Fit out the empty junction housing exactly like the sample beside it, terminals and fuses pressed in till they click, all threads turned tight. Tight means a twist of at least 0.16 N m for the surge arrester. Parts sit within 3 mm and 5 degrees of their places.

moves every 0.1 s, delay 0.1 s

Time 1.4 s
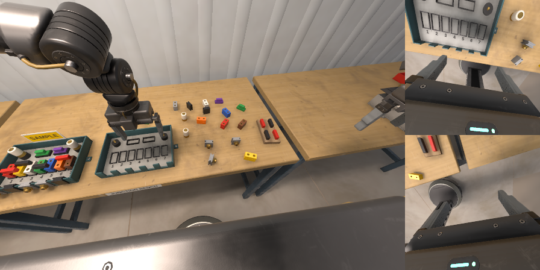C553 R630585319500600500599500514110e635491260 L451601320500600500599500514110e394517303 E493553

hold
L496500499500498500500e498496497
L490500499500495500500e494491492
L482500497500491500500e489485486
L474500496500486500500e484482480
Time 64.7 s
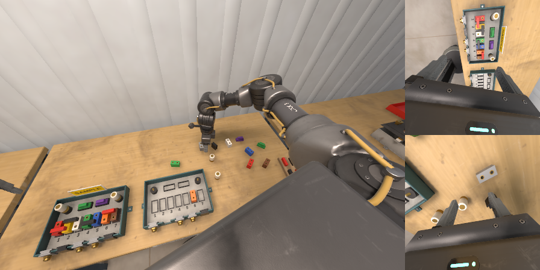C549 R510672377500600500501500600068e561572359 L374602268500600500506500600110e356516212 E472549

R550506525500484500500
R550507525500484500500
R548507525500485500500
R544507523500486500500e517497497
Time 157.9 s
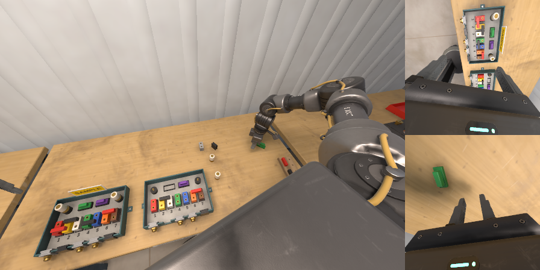C549 R581676382500600500456500410032e608566344 L374602268500600500506500600110e356516212 E472549

R545502524500508500500
R532506517500506500500
R519507510501504500500
R508505505
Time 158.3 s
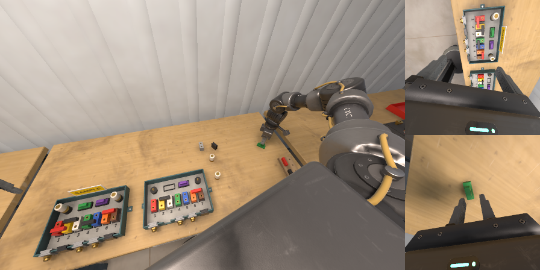C549 R595678390499600500448500415032e608568344 L374602268500600500506500600110e356516212 E472549

R503502502
hold
hold
R500500500
hold
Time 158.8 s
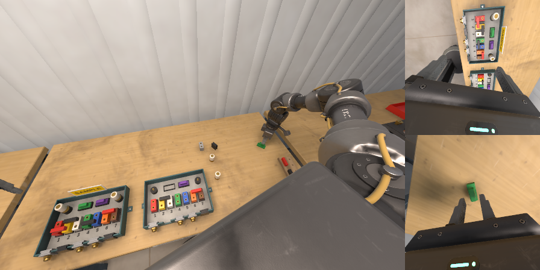C549 R596678391500600501448500415032e608568344 L374602268500600500506500600110e356516212 E472549

R500501500
R499509500
R499518501
R499523501500501500500
R499522501
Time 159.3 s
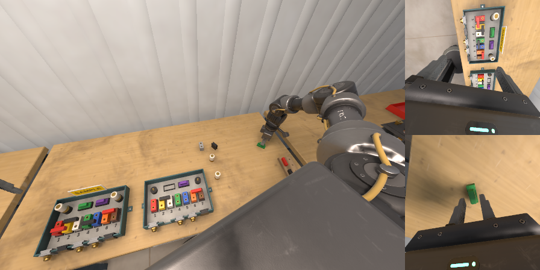C549 R596684391500600500447500415032e605572345 L374602268500600500506500600110e356516212 E472549

R500514501
R500506501500500500500
hold
R500499499500500500468
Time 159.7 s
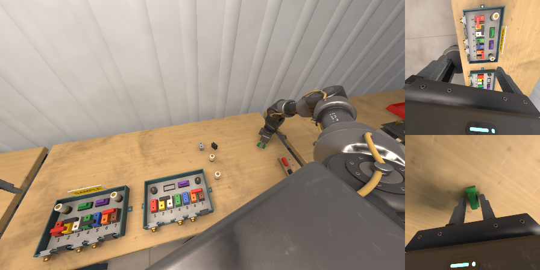C549 R596688391500600500447500415032e603575346 L374602268500600500506500600110e356516212 E472549

hold
hold
hold
R500498500
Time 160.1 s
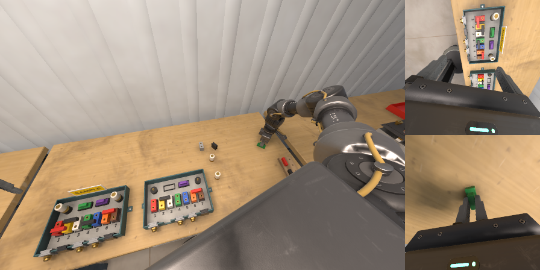C549 R596688391500600500447500415013e603575346 L374602268500600500506500600110e356516212 E472549

R500490500
R500478500
R498463499
R493455496500499500500
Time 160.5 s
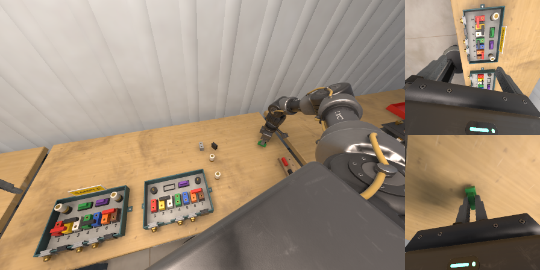C549 R596680391500600501447500415013e607570344 L374602268500600500506500600110e356516212 E472549

R478462488500496500500
R462477480499493500500
R450490475499492500500
R446497474499492500500e489496509
